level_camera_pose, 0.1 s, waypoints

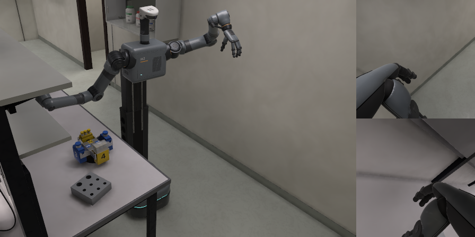R -859 1038 1511, 1 100 0, -100 1 3, 72, tips 17 3 124, 28 91 125, 6 91 124, -13 40 66. L 354 580 1753, 0 100 0, -61 0 79, 96, tips 17 13 122, 29 -106 123, 6 -107 125, -18 -107 121. Base. Camera 1238, 3 53 85, 100 -6 0
R285760628501600500400501503072t500500500i500500500m500500500r500500500 L588645688500600500439500579096t500500500i500500500m500500500r500500500 B500500500

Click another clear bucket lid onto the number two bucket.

R286759628501600500400501504072t500499500 L589645689500600500439500579096 B383509411
